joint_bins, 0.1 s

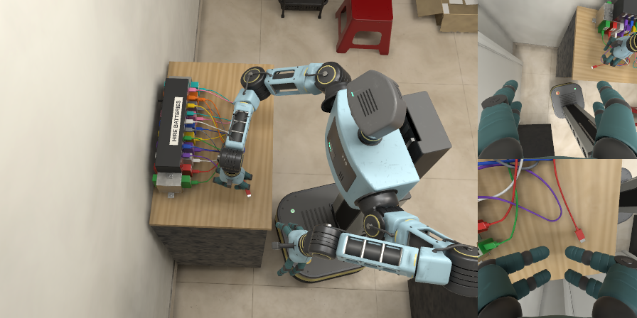R joints 56 32 -70 104 62 -97 -89, 430 -95 889, 0 -1 -100, -90 43 0, 18, tips 19 -17 109, 19 17 109, -19 17 109, -19 -17 109. L joints 24 140 0 140 -35 53 -71, 344 228 1153, 29 -21 -93, -21 -97 15, 112, tips 19 66 131, 19 -66 131, -19 -66 131, -19 66 131. Torso joints 729. Base. Camera 522 477 2435, -8 -39 -92, -97 22 -1

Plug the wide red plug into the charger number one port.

126 128 122 133 124 131 113 42 128 128 128 128 128 128 128 128 128 128 128 128 128 128 128 128 128 128 128 255 128 128 128 128 128 128 128 128 128 128 128 128 128 128 128 128
